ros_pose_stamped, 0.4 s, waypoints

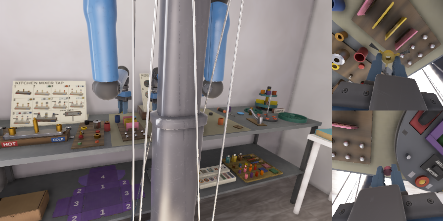R 321 -62 130, 1 -1 -100, 37 -93 1, 18. L 399 124 129, 0 0 -100, -81 -58 0, 25. Base. Camera -601 220 422, 90 -33 -28, -33 -94 4
right_pose: {position: {x: 0.3209, y: -0.0615, z: 0.1297}, orientation: {x: 0.982, y: 0.190, z: 0.003, w: 0.004}}
right_gripper: {position: 0.0179}
left_pose: {position: {x: 0.3989, y: 0.1239, z: 0.1294}, orientation: {x: -0.889, y: 0.458, z: 0.000, w: 0.002}}
left_gripper: {position: 0.0251}
base: {forward: 0.0000, left: 0.0000, turn_left: 0.000}

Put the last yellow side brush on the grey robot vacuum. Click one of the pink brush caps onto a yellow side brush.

right_pose: {position: {x: 0.3213, y: -0.0615, z: 0.1295}, orientation: {x: 0.982, y: 0.190, z: 0.002, w: 0.004}}
right_gripper: {position: 0.0081}
left_pose: {position: {x: 0.3993, y: 0.1240, z: 0.1292}, orientation: {x: -0.889, y: 0.458, z: 0.000, w: 0.002}}
left_gripper: {position: 0.0212}
base: {forward: -0.0226, left: -0.0872, turn_left: -0.003}
